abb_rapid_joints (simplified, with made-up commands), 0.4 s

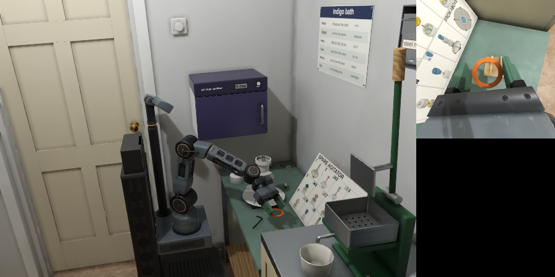R joints 32 3 112 116 -30 80, 445 -336 119, 36 -75 -56, -90 -44 1, 61. Torso joints 176. Base. Camera 8 -1577 963, 12 93 -36, 99 -15 -6
MoveAbsJ [31.7,2.7,111.8,115.7,-29.6,80.1], v10, fine, tool0;
g_MoveTo 60.9;
Set_torso [175.7];
Set_base [0.0,0.0,0.0];

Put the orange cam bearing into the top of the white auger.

MoveAbsJ [25.2,-8.2,111.9,133.3,-31.2,57.4], v300, fine, tool0;
g_MoveTo 57.0;
